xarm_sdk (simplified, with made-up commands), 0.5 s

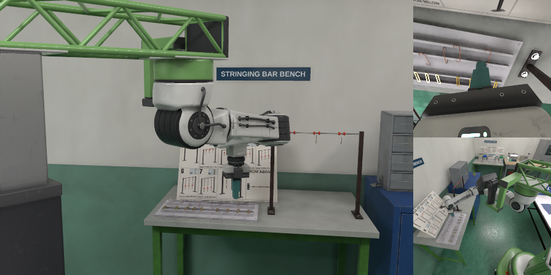R 864 304 879, 0 0 -100, 84 -55 0, 0. Base. Camera -325 -743 1337, 69 71 -14, 71 -70 0
arm.set_servo_cartesian([863.8, 304.2, 879.1, -179.9, -0.1, 56.7])
arm.set_gripper_position(0)
base.move(0.0, 0.0, 0.0)

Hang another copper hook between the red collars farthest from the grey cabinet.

arm.set_servo_cartesian([868.0, 310.4, 867.7, -180.1, 0.2, 56.8])
arm.set_gripper_position(4)
base.move(0.1, -0.2, 0.0)
